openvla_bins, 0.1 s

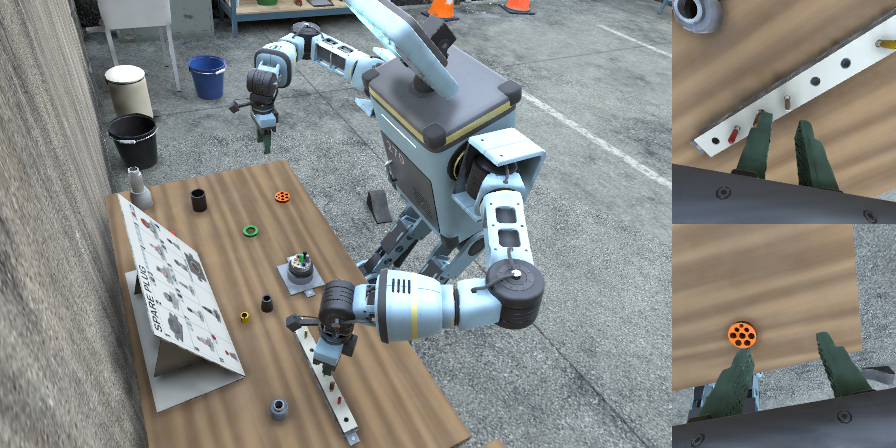R -230 -254 1421, -8 73 67, -41 -64 65, 58. L -13 302 963, -9 73 67, 33 -62 71, 22. Base. Camera 954, 8 -74 -67

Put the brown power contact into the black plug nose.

128 128 128 128 128 128 135 128 134 126 127 127 129 59 128 128 128
